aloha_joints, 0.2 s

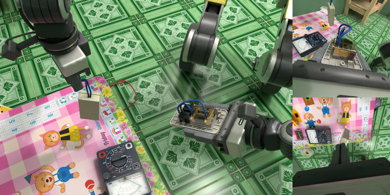R joints 57 46 -43 79 64 -105 59, 510 -337 531, 0 2 -100, -61 -80 -2, 3. L joints 58 20 -82 66 133 -50 90, 459 -71 449, -16 -89 -43, -98 18 -2, 70. Torso joints 22. Camera 802 -75 1022, -52 -18 -83, -34 94 0
[1.005, 0.347, -1.436, 1.149, 2.321, -0.869, 1.566, 0.63, 1.000, 0.795, -0.758, 1.387, 1.124, -1.834, 1.021, 0.03, 0.022]

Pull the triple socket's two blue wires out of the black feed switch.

[0.995, 0.356, -1.427, 1.138, 2.325, -0.887, 1.547, 0.54, 1.018, 0.776, -0.772, 1.345, 1.095, -1.834, 1.024, 0.00, 0.022]
